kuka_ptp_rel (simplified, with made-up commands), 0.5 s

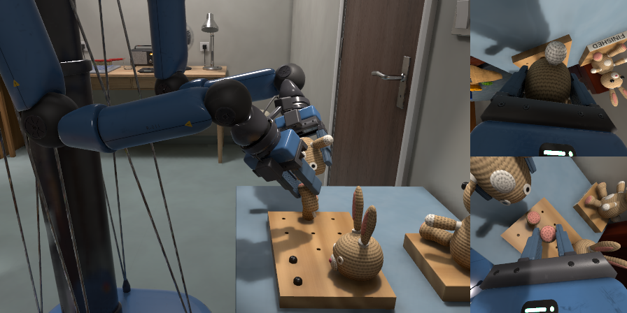R joints -23 8 97 21 -68 108, 540 60 893, 40 53 -74, 90 -8 43, 30. L joints 13 -7 111 38 -80 -94, 491 173 890, 49 -51 -71, 87 25 42, 79. Torso joints 705. Base. Camera 794 -542 1188, -53 78 -34, 83 56 0

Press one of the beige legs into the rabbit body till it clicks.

R: PTP_REL {A1 1.09, A2 -1.69, A3 3.21, A4 4.56, A5 -2.81, A6 -42.09}
R: GRIP(0.0)
L: GRIP(69.2)
